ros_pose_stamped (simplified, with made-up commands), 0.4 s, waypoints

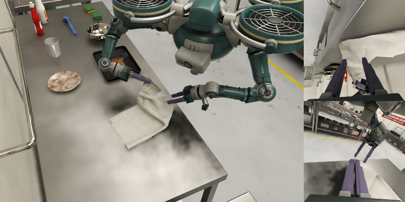R 152 -213 124, -16 94 -29, 91 26 33, 2. L 172 -81 66, -9 -78 -61, 99 -12 0, 40. Camera 1094 150 977, -67 -24 -70, -35 93 1
right_pose: {position: {x: 0.1516, y: -0.2130, z: 0.1241}, orientation: {x: -0.402, y: -0.696, z: -0.457, w: 0.381}}
right_gripper: {position: 0.0023}
left_pose: {position: {x: 0.1725, y: -0.0814, z: 0.0661}, orientation: {x: 0.671, y: 0.597, z: -0.329, w: 0.291}}
left_gripper: {position: 0.0398}

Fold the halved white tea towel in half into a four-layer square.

right_pose: {position: {x: 0.1528, y: -0.2138, z: 0.1253}, orientation: {x: -0.402, y: -0.696, z: -0.457, w: 0.381}}
right_gripper: {position: 0.0000}
left_pose: {position: {x: 0.1696, y: -0.0827, z: 0.0645}, orientation: {x: 0.670, y: 0.600, z: -0.327, w: 0.291}}
